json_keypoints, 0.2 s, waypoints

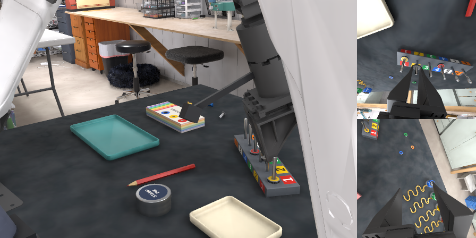R 371 -316 174, 52 25 -82, 83 -35 42, 75. L 387 -17 47, 26 -20 -94, 62 79 0, 17. Camera -86 -322 313, 64 68 -35, 71 -70 -4
{"right": {"points": [308.2, -345.9, 272.0, 331.0, -299.6, 153.7, 410.2, -333.2, 194.0]}, "left": {"points": [355.7, 7.2, 159.7, 398.8, -2.7, 46.6, 375.9, -32.0, 46.6]}}

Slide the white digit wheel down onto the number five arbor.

{"left": {"points": [355.4, 7.7, 177.8, 397.4, -4.4, 64.9, 377.2, -30.1, 64.8]}}
